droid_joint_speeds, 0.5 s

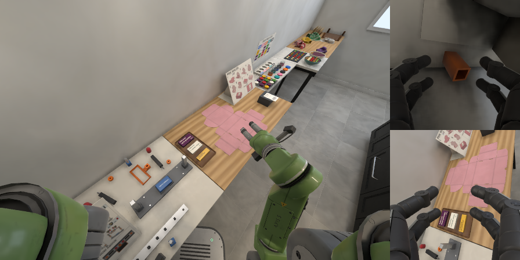R joints 1 -38 53 136 145 110 -88, 454 -199 1248, 87 0 -50, -31 -79 -53, 45, tips 19 -30 147, 18 30 147, -18 30 147, -18 -30 146. L joints 100 41 6 34 118 115 107, -102 673 884, -36 -28 -89, -37 -83 41, 68, tips 19 42 146, 18 -42 147, -18 -42 146, -18 41 146. Torso joints 825. Base. Camera 107 8 1667, 64 4 -77, 7 -100 0

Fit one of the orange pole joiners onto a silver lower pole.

[0.00, 0.00, 0.00, 0.00, 0.00, 0.00, 0.00, 0.64, 0.000, 0.000, 0.000, 0.000, 0.000, 0.000, 0.000, 0.000, 0.000, 0.000, 0.000, 0.000, 0.04, 0.10, -0.19, -0.11, 0.11, -0.26, 0.18, 0.46, 0.000, 0.000, 0.000, 0.000, 0.000, 0.000, 0.000, 0.000, 0.000, 0.000, 0.000, 0.000, 0.000, 0.000, 0.000, 0.000]
